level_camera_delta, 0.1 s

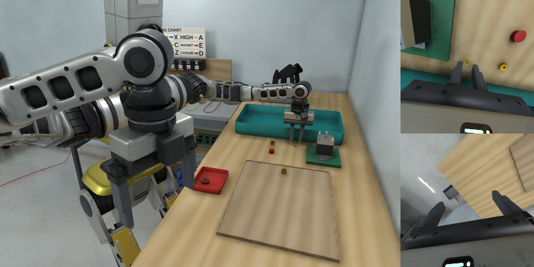R -68 270 360, 0 100 0, 69 0 73, 110. L 382 533 1085, 0 100 0, -94 0 33, 23. Base. Camera 1369, -1 42 91, 100 3 0

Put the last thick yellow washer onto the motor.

L501502500500500500500
